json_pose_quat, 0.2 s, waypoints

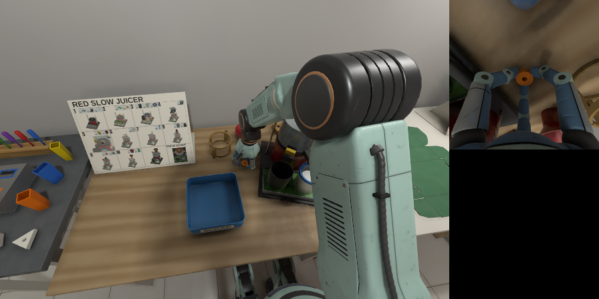R 472 53 17, 1 0 -100, 95 31 1, 23, tips 0 -19 146, 17 10 146, -17 9 146. Base. Head -8 51. Camera 57 200 644, 62 -9 -78, -14 -99 0
{"arm": {"position": [0.472, 0.053, 0.017], "rotation": [0.001, 0.586, 0.810, 0.003], "gripper": 0.023, "thumb": [0.000, -0.019, 0.146], "index": [0.017, 0.010, 0.146], "middle": [-0.017, 0.009, 0.146]}, "base": [0.000, 0.000, 0.000], "head": [-0.139, 0.890]}

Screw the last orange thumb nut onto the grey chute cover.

{"arm": {"position": [0.473, 0.049, 0.051], "rotation": [0.003, 0.580, 0.815, 0.000], "gripper": 0.008, "thumb": [0.000, -0.007, 0.141], "index": [0.001, 0.001, 0.138], "middle": [-0.002, 0.001, 0.138]}, "head": [-0.136, 0.890]}
